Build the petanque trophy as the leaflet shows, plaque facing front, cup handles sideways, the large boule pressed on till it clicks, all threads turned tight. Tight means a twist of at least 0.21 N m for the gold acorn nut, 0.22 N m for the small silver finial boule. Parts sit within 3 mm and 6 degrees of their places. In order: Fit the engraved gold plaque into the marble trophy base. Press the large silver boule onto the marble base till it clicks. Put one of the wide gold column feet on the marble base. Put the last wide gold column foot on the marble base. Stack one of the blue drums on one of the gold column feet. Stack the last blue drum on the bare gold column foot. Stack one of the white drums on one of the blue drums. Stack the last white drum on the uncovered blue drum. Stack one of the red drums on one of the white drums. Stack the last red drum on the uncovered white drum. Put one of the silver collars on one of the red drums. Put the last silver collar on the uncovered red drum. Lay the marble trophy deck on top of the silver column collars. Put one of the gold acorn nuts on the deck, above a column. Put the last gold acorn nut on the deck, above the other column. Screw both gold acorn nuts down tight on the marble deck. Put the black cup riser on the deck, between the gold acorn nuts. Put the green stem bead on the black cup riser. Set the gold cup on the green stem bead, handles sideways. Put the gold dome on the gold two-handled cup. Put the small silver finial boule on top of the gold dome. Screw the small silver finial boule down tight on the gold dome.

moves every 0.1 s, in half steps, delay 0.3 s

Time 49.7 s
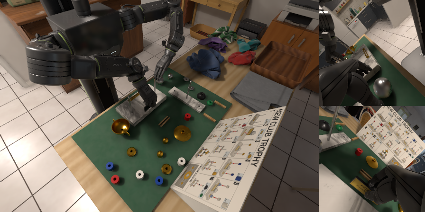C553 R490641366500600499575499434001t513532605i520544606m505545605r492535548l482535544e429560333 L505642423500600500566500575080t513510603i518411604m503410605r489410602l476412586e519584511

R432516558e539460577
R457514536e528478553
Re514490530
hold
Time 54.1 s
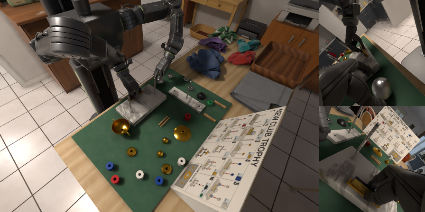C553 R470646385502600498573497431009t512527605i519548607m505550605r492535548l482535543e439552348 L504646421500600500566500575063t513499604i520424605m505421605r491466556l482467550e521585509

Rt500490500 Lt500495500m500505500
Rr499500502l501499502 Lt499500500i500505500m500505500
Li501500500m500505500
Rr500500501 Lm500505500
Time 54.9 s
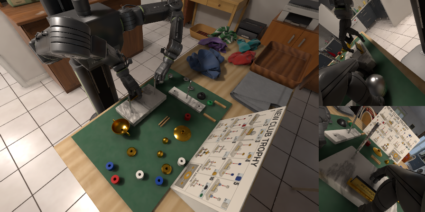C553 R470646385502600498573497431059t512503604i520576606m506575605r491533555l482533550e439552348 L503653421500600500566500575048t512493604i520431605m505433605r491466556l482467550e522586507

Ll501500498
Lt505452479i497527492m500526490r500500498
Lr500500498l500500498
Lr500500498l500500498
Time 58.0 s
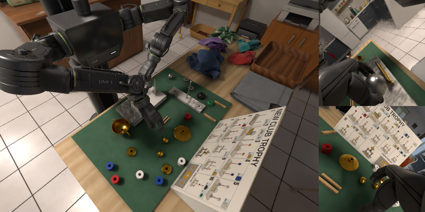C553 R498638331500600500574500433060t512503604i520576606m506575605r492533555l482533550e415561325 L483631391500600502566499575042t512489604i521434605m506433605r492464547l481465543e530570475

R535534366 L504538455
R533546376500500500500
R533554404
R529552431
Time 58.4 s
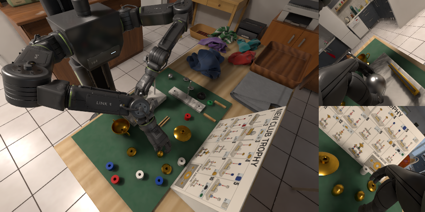C553 R504641309500600500575500434060t512503604i520576606m506575605r492533555l482533550e415569322 L482638376500600502566499575042t512489604i521434605m506433605r492464547l481465543e529572456

R521538463498500498500 Lt507452478
hold
hold
hold
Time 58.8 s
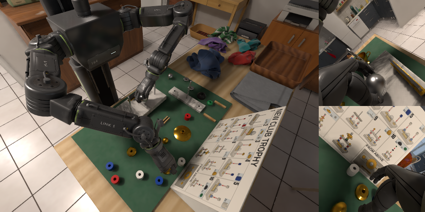C553 R509648294499600501575501434060t512503604i520576606m506575605r492533555l482533550e420579322 L482640374500600501566499575042t512489604i521434605m506433605r492464547l481465543e529573454

hold
hold
hold
hold
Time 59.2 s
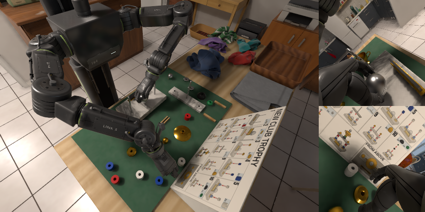C553 R510650293500600500575500434060t512503604i520576606m506575605r492533555l482533550e422582323 L482640374500600501566500575042t514489605i521434605m506434605r492464547l481465543e529573454

R501498504
L500498502
hold
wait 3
L498504502
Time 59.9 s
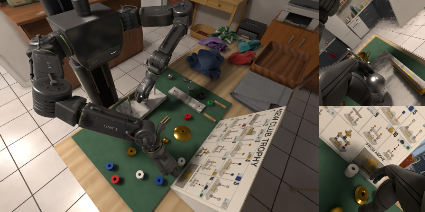C553 R511650293500600500575500434060t512503604i520576606m506575605r492533555l482533550e423582323 L483640374500600501566500575042t514489605i521434605m506434605r492464547l481465543e529573454

L498508502
L496512503
L498512502
L498514502
L498514502
L498514502
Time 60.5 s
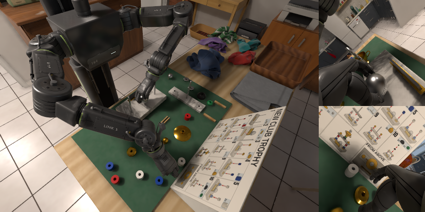C553 R511650293500600500575500434060t512503604i520576606m506575605r492533555l482533550e423582323 L483641374500600501566500575042t514489605i521434605m506434605r492464547l481465543e529574454

L498516502
hold
hold
Lt504452478i496527493m499525491
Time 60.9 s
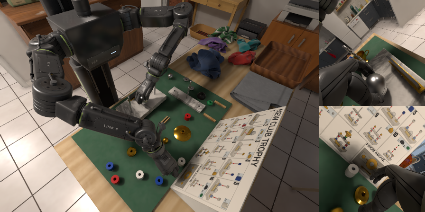C553 R511650293500600500575500434060t512503604i520576606m506575605r492533555l482533550e423582323 L483643374500600501566500575042t514489605i521434605m506434605r492464547l481465543e529575453

L498504500
L498498500
hold
hold
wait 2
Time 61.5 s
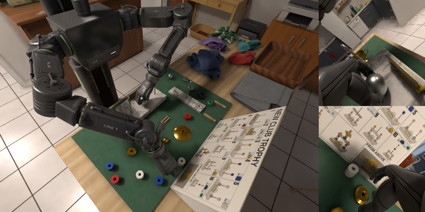C553 R511650293500600500575500434060t512503604i520576606m506575605r492533555l482533550e423582323 L483644374500600501566500575042t514489605i520434605m506434605r492464547l481465543e529576453

hold
L498502500
L498506500t503452478
L498510500
L498514500
L498516500
hold
L498516500500500500500
hold
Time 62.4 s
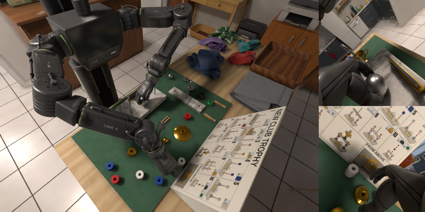C553 R511650293500600500575500434060t512503604i520576606m506575605r492533555l482533550e423582323 L482644374500600500566500575042t514489604i520434605m506434605r492464547l481465543e529576453

hold
L500516500
hold
hold
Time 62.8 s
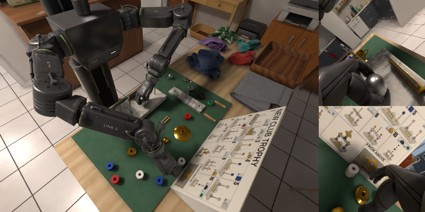C553 R511650293500600500575500434060t512503604i520576606m506575605r492533555l482533550e423583323 L482645374500600500566500575042t513490604i520435605m506435605r492464547l481465543e529576453

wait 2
R500516498t500504500i500498500m500497500 L500510500t503463489i498518496m499517495
R499530496t500506500i500496500m500495500 L500506500t500488499i499505499m500505499
R497542496m500495500 L500504500t500501500i500499500m500499500
R498542498t500505500i500496500m500495500 Lt500501500i500499500
R498534500t500505500i500496500m500495500 L498502502t500501499i500498500m500498500
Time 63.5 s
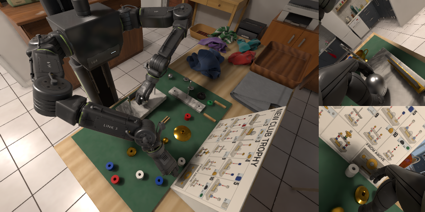C553 R511650293500600500575500434058t512504604i520575606m506575605r492533555l482533550e423583323 L482645374500600500566500575042t513490604i520435605m506435605r492464547l481465543e529576453

R498522502i500496500m500495500 Lt500501500i500498500m500498500
Rt500504500i500496500m500495500 Lt499506499i499494500m500494500r500500501l500500501
Rt500504500i500495500m500495500 Lt499509500i499490500m500489500r500501503l500501503
Rt500504500i500495500m500495500 Lt499507500i500491500m500490500r500502506l501503504
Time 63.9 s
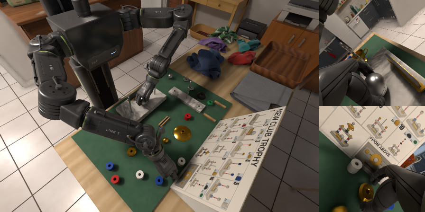C553 R511657292500600500575500434046t512511604i519570606m505568606r492533555l482533550e424587324 L483646374500600500566500575047t514493604i521433605m506433605r492464547l481465543e529577453

Rt500504500i500495500m500495500 Lt499502501i500496500m499495501l500501503
Rt500499500i500495500m500499500 Lr500500503l501502503
Ri500497500 Lt500498500r500500503
Rt501506499m500497499 Lr500500502l501501502
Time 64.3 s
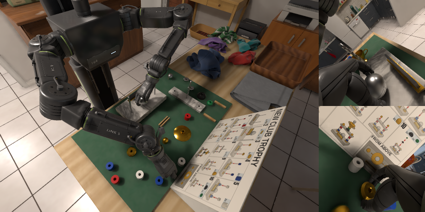C553 R511658292500600500575500434037t512514604i519565606m505564605r492533555l482533550e424587324 L482645374500600500566500575065t513501604i520423605m506423605r492466550l482466545e529576453

Rt501513498i500495499m500495499r500500498l500500498 Lt500499500r500500502
Rt501517497i500493498m500493498
Ri499492498m500493498r500500497l501500498 Ll500499501
Ri499491498m499492498l501500498
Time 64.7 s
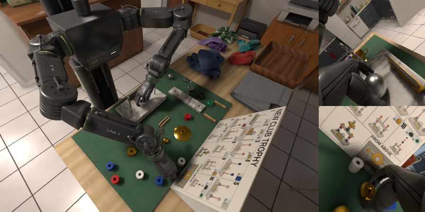C553 R511658292500600500575499434036t512514604i520563606m505562605r492533555l482533550e424587324 L482645374500600500566500575064t513499604i520422605m505422606r492466554l482468549e529577453

Rr500500498
Rm500492498r500500498l500500498
hold
R496498503r500500498l500500498 L498496500
R495476509500496500500 L498474500
R494450517500494500500 L500452500
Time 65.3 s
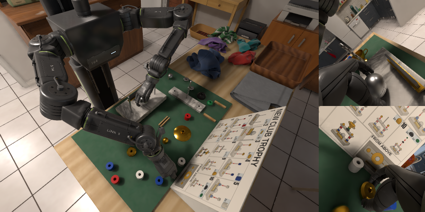C553 R511658292500600500575500434033t512516604i520562605m505561605r492533551l483533546e424587324 L482645374500600500566500575064t513499604i520422605m505422606r492466555l482467550e529577453

R490420542500488500500t501513498i499493499m500494499r500501499l500501499e476444489 L506440499500496500500
R486404569500484500500t501511498i499494499m500495499 L518442499500490500500
R481400592500482500500t501512498r499501499 L544448500500480500500
R481404608502480500500t501514498i499493499m500493498l500501499 L571456502500470500500e502478540
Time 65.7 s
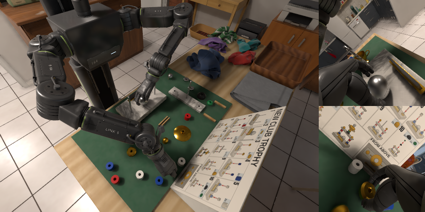C553 R511654294500600500576500435033t512516604i520562605m505561605r492533549l482533544e423586323 L483641374500600500566500575064t513499604i520422605m505422606r492466555l482467550e529575454

R478410618502480502500t502515497i499492499r500501499 L595460515500460500500
R477418624502478502500r500501499 L610466533500454500500
R476424631500478502500r500501499l500501499e479442507 L608476561500450500500
R476430633500478502500t501515497r500501499e486444512 L595488585500448498500
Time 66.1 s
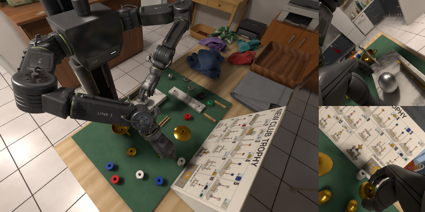C553 R508640307501600500582499442033t512516604i520562605m505561605r491534548l482534543e417575321 L490633374500600500558500582064t513499604i520422605m505422606r492466555l482467550e529572458

R477434637500478502500e494448515 L576500608500446498500
R477440639502478502500e501454518 L558510623502446498500
R478444641502478500500e505456520 L543518629502448500500
R478450641502478500500e514458524 L532524627502450500500
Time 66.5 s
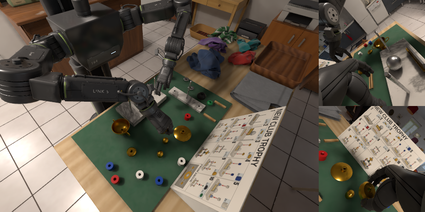C553 R505628326500600499588499452033t513516604i520562606m505561605r492535547l482535542e412565322 L506630383500600500534500594064t513499604i520422605m505422606r492466555l482467550e530570473

R478456643502478500500 L524524610500456500500
R476462645500480502500 L517522589500466500500
R478468645500480502500 L510514557502478500500e475538562
R478474647500480502500 L504508530502488500500
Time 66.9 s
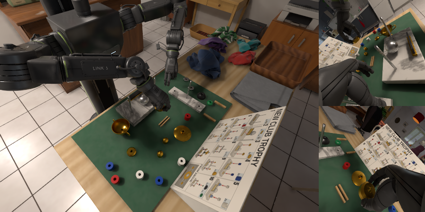C553 R502620348501600500593499462033t513516604i520562606m505561605r492536547l482535542e412558325 L514633402500600500507500600064t513499604i520422605m505422606r492466555l482467550e526573495

R480484644502480502500e549470546
R481492638502480500500e553474549
R484504617
R487512593
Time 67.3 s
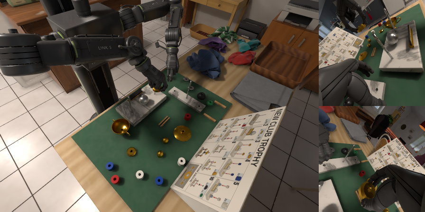C553 R499615370500600499596500473033t513516604i520562606m505561605r492536547l482535542e417552330 L516635411500600500494500600064t513499604i520422605m505422606r492466555l482467550e521580508

R490512558
hold
Rt500513497m500494498
Rt499510499i499494499m500495499
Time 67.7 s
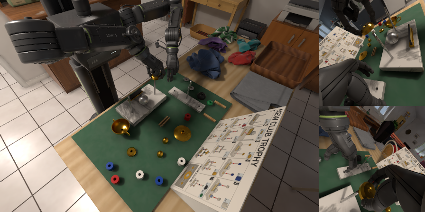C553 R497615388500600500598500479033t513516604i520562606m505561605r492536547l482535542e425549337 L516635412500600500494500600064t513499604i520422605m505422606r492466555l482467550e521580508

hold
hold
Rt501511498
hold
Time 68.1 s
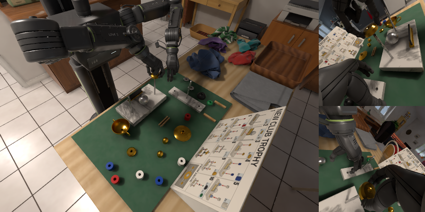C553 R497616390500600500598500480034t512515605i520562606m505561605r492536547l482535542e427549339 L516635411500600501494499600064t513499604i520422605m505422606r492466555l482467550e521580508

R496500499
hold
hold
hold
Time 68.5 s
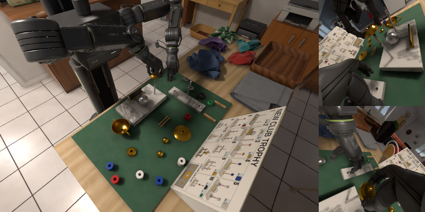C553 R497616390500600500598500480034t512515605i520562606m505562606r492536547l482535542e427549339 L516635412500600500494500600064t513499604i520422605m505422606r492466555l482467550e521580508

hold
R498502498500498502500
R498508498
R498512498500500502500
R498514498
R496514499t502511498
R496514501
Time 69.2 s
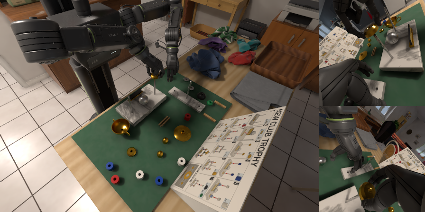C553 R496617390500600500598500480034t512515605i520562606m505562606r492536547l482535542e427549338 L516635412500600500494500600064t513499604i520422605m505422606r492466555l482467550e521580508

R496510501
hold
hold
hold
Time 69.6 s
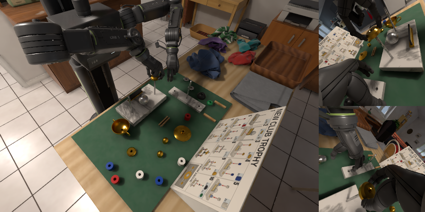C553 R496619390499600500598501480034t512515605i520562606m505562606r492536547l482535542e428550338 L516635412500600500494500600064t513499604i520422605m505422606r492466555l482467550e521580508

hold
R498510498504500499500
R498522498512500498500
R495536497521500495500
R495544495531500492500e484554458
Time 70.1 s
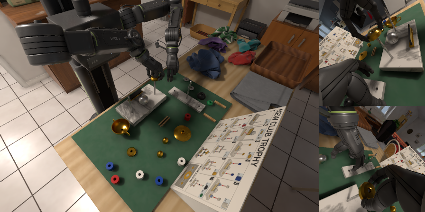C553 R496620390499600500598501480034t513515605i520562606m505561606r492536547l482535542e428551338 L516635412500600500494500600064t513499604i520422605m505422606r492466555l482467550e521580508

R495550493537500491500
R495556493537500491500
R495566495527500494500
R496578499t500513497i499493498m500494498
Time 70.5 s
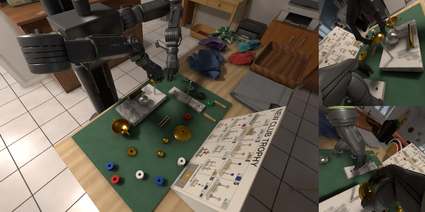C553 R497624390501600509598501480034t513515605i520562606m505561606r492536547l482535542e427556334 L516635412500600500494500600064t513499604i520422605m505422606r492466555l482467550e521580508

R496588499t500515497i499492498
R496590501t500516497m500494498e517568494
R496578501e516558498
R496562501t500513498i499493499m500495499e512548498
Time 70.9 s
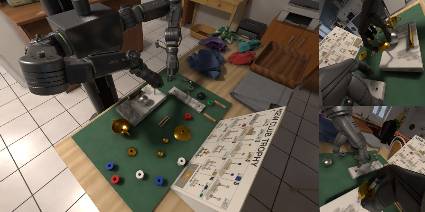C553 R496634389504597525598501480033t513515604i520562605m505561605r492536547l482535542e425567328 L516635411500600500494500600064t513499604i520422605m505422606r492466555l482467550e521580508

R496538501t500511498i499494499m500496499e508530501
hold
hold
hold
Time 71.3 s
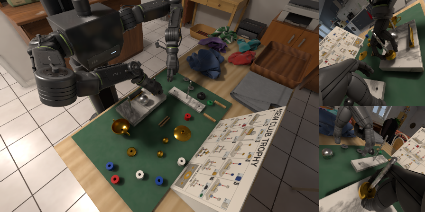C553 R496647390504596526598501480033t513516604i520562605m505561605r492536547l482535542e428576327 L516635412500600500494500600064t513499604i520422605m505422606r492466555l482467550e521580508

Rt500512498i499493499m500495499
Rt501514498i499492499m500494499
Rt500511498i499494499m500495499 Lt500498500i500502500m500502500
Rt500504500i500498500m500498500 Lt500495500
Rt500499500i500501500m500501500 Lt500498500
Rt500498500i500501500
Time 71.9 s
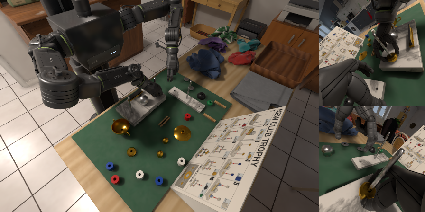C553 R496649390505597526598501480033t512516604i520562606m505562605r492536547l482535542e428578327 L516635412500600500494500600064t513499604i520423605m505422606r492466555l482467550e521580508

Rt500498500i500502500m500503500
Rt500498500i500502500
Rt500495500i500506500m500507501r500499501l500499501
Rt500493500i500508500m500512501r500498503l501498502
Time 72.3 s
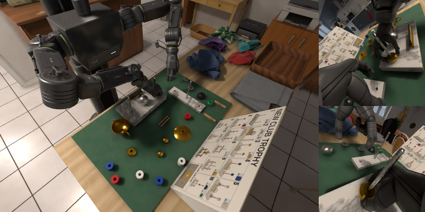C553 R496649390505597526598501480037t512514605i520564606m505562604r492536547l482535542e428578327 L516635412500600500494500600060t513496604i520424605m505424606r492466555l482467550e521580508

Rm500513501r500499505l500499503
Rm500511501l501498504
R498496498m500508500r500500502l500499505
R498476498m499506500r500500503
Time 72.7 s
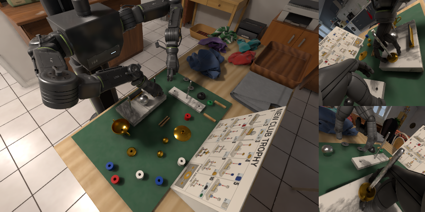C553 R496649390505596526598501480049t512508605i520571606m506569605r492534549l482534544e428578327 L516635412500600500494500600060t513496604i520424605m505424606r492466555l482467550e521580508

R497450492
R494424475500506498500m500497500l500500501
R491410449500512498500m500495500r500500502e450430487
R488412419502520498500m500495500
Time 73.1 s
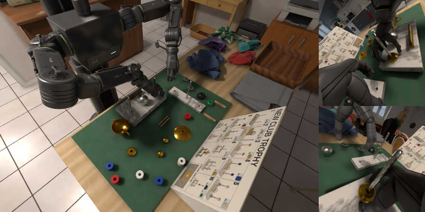C553 R496648389505596526598501480057t512506605i520572606m505578605r492534553l482533549e428578327 L516635411500600500494500600060t513496604i520424605m505424606r492466555l482467550e521580508

R487420393502524500500m500497500 L495498497
R486436375502526500500 L492502475
R489450364500528500500 L488504447
R492466358500528500500e422488477 L479508412
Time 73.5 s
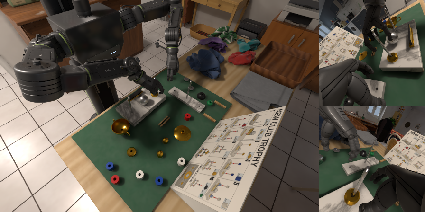C553 R495635381507596526596500474055t512506605i520572606m505574605r492534555l482533550e421569325 L516635412500600500494500600060t513496604i520424605m505424606r492466555l482467550e521580508

R495480353500528500500e433496481 L472510387
R497492353500528500500 L462510372
R501502352500530500500 L454510363
R503512354500530500500 L450510362
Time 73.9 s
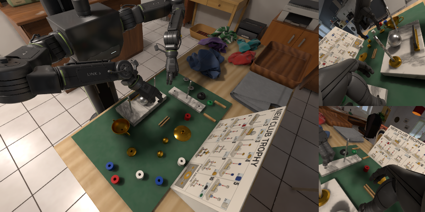C553 R494627360511596525592500460054t512506605i520572606m505573605r492534555l482533550e407564320 L514636403500600501494499600060t513497604i520424605m505424606r492466555l482467550e524577501

R508520355500530498500 L448510362
R510530357500528498500e495526493 L448510362e496498343
R514536359500528498500 L448512362e482502343
R514544361498530500500 L448514362
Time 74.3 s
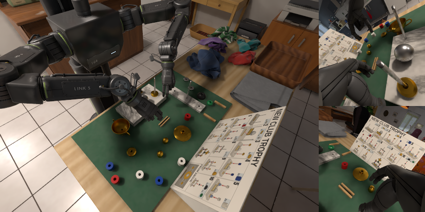C553 R495628337514596524584501446054t512506605i520572606m505573605r492534555l482533550e399566318 L508638382500600502494498600060t513497604i520424605m505424606r492466555l482467550e530573477

R517546364498530500500 L448516362
R517552366498530498500 L448516364
R518554368498530498500 L449520366e447528368
R516556368498530498500 L447522366e438530374
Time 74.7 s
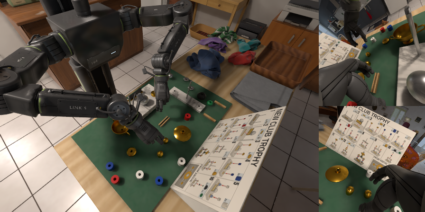C553 R498633315518596522575501434054t512506605i520572606m505573605r492534555l482533550e399570316 L501640361500600502494498600060t513497604i520424605m505424606r492466555l482467550e529572453

R516554374500528498500 L443524369e428538375
R513548393498524498500 L437526372e419540382
R510538418498520498500 L432528376e409548386
R507524449 L423528384e407568398
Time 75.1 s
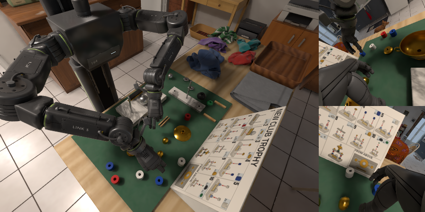C553 R501642294522596519564501423054t512506605i520573606m505573605r492534555l482533550e404577316 L493644340500600502494498600060t513497604i520424605m505424606r492466555l482467550e521576432

L417528397e405582415
L420524419e414582433
L433518443e428570452
L455512468
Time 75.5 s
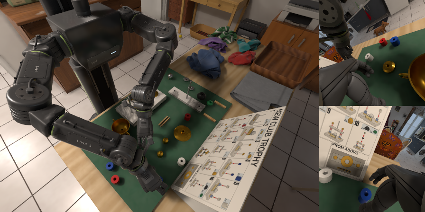C553 R502648281524596517556501417054t512506605i520573606m505573605r492534555l482533550e410583317 L483648320500600502494498600060t513497604i520424605m505424606r492466555l482467550e508583414

hold
L491502495
hold
hold
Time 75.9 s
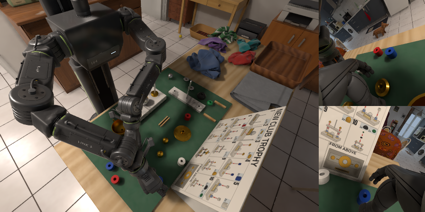C553 R503648280524596516556500417054t512506605i520573606m505573605r492534555l482533550e411584318 L473651311500600501494499600060t513497604i520424605m505424606r492466555l482467550e497594405

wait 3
R501498506 L501498504
L501498506
R501496506
hold
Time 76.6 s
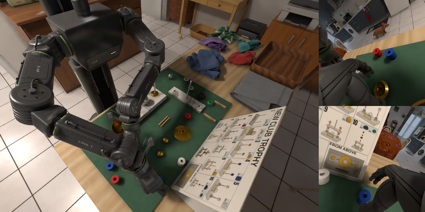C553 R503648280524596516556500417054t512506605i520573606m505573605r492534555l482533550e411584318 L472651310500600501494499600060t513497604i520424605m505424606r492466555l482467550e495595404

hold
hold
R499498504 L501510504t500497500i500503500m500502500e496520499
L501524504t500495500i500505500m500505500e494534501
L501534506t500495500i500505500e495544505
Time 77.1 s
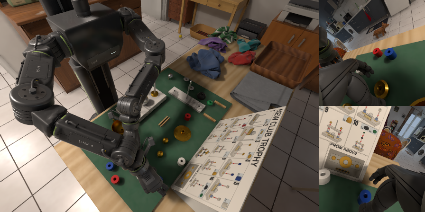C553 R503648281524596516556500417054t512506605i520573606m505573605r492534555l482533550e411584318 L473651310500600501494499600060t513497604i520424605m505424606r492466555l482467550e496595404

L501534506498500500500t500495500i500505500m500505500e494544503
L501528506t500496500i500505500m500505499e497536507
L501520504t500496500i500505500m500505499e494528503
Lt500496500i500505500m500505500e494518501
